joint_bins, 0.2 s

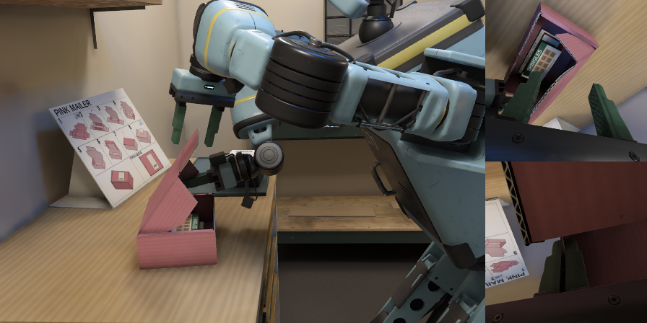R joints 141 2 -146 125 -164 91 150, 539 -82 101, 97 4 -23, -4 100 -1, 2. L joints 133 38 -82 111 -86 91 5, 495 124 252, 27 -12 -95, 91 36 21, 54. Torso joints 394. Base. Camera 435 1101 457, -3 -97 -25, -100 4 -4

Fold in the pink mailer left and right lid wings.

128 128 128 128 128 128 128 0 133 97 127 88 144 149 86 133 128 128 128 128
